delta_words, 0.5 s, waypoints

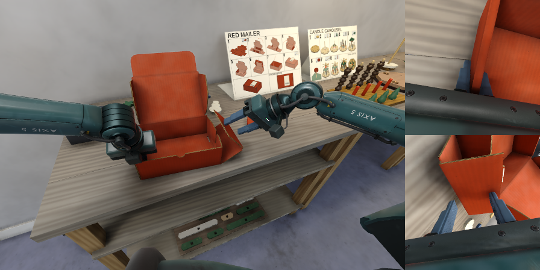R 101 325 433, -69 66 29, -72 -67 -18, 59. L -186 387 357, -10 91 40, 97 0 25, 9. Base. Camera 406, 0 64 77, 100 0 0

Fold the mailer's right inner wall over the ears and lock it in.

R left 21 down 18 near 4 tipleft 1 open 3 L down 11 away 1 tipaway 1 close 1 B500500500
